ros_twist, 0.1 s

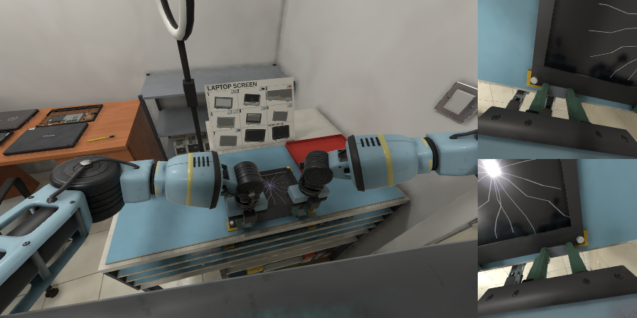R 378 -262 33, -4 -1 -100, 9 -100 0, 35. L 362 -71 33, -5 0 -100, 9 -100 0, 35. Base. Head -8 45. Camera 100 -11 589, 70 -10 -71, -14 -99 0

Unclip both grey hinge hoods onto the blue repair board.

right_twist: {linear: {x: 0.005, y: 0.005, z: 0.006}, angular: {x: 0.02, y: 0.33, z: 0.03}}
right_gripper: {position: 0.025}
left_twist: {linear: {x: -0.001, y: 0.001, z: 0.002}, angular: {x: -0.06, y: 0.33, z: -0.01}}
left_gripper: {position: 0.000}
cmd_vel: {linear: {x: 0.000, y: 0.000}, angular: {z: 0.00}}
head: {pan: 0.00, tilt: 0.00}
